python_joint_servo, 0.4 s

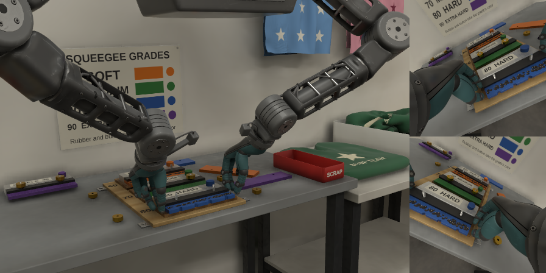R joints -45 35 -59 115 -68 -57 102, 35 -70 886, 1 17 -99, 100 -7 0, 13, tips 15 33 124, 23 60 125, 7 61 125, -10 40 66. L joints -47 49 -53 121 -64 -47 102, 49 139 886, -1 -17 -99, -100 7 0, 12, tips 15 -33 124, 23 -60 126, 6 -61 126, -10 -40 66. Torso joints 576. Base. Camera -773 578 1236, 80 -56 -21, -58 -82 -3
right.servo_j([-0.782, 0.610, -1.038, 2.010, -1.186, -0.995, 1.777])
right.gripper.move(0.013)
right.move_thumb(0.015, 0.033, 0.124)
right.move_index(0.023, 0.060, 0.125)
right.move_middle(0.007, 0.061, 0.125)
right.move_ring(-0.010, 0.040, 0.066)
left.servo_j([-0.824, 0.848, -0.918, 2.104, -1.118, -0.828, 1.782])
left.gripper.move(0.012)
left.move_thumb(0.015, -0.033, 0.124)
left.move_index(0.023, -0.060, 0.126)
left.move_middle(0.006, -0.061, 0.126)
left.move_ring(-0.010, -0.040, 0.066)
torso.move(0.576)
base.move(0.000, 0.000, 0.000)

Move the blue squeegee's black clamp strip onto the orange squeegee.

right.servo_j([-0.798, 0.619, -1.042, 2.048, -1.185, -1.009, 1.753])
right.gripper.move(0.014)
right.move_thumb(0.015, 0.033, 0.125)
right.move_index(0.024, 0.061, 0.126)
right.move_ring(-0.010, 0.040, 0.067)
left.servo_j([-0.840, 0.865, -0.918, 2.145, -1.112, -0.841, 1.770])
left.gripper.move(0.013)
left.move_index(0.023, -0.061, 0.126)
left.move_middle(0.006, -0.060, 0.125)
left.move_ring(-0.010, -0.040, 0.065)
